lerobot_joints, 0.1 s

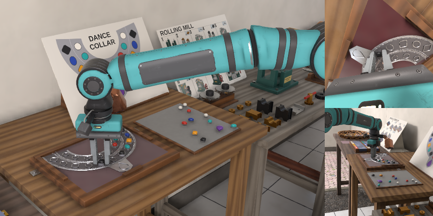R joints -25 24 78 0 77 90, 816 358 858, 0 0 -100, 90 43 0, 20. Camera 255 1126 1450, 40 -81 -43, -89 -45 1
{"j1.pos": -25.4, "j2.pos": 24.4, "j3.pos": 78.2, "j4.pos": -0.1, "j5.pos": 77.0, "j6.pos": 90.0, "grip.pos": 18}

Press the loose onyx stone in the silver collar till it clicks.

{"j1.pos": -25.3, "j2.pos": 24.4, "j3.pos": 77.7, "j4.pos": 0.1, "j5.pos": 77.6, "j6.pos": 89.6, "grip.pos": 26}
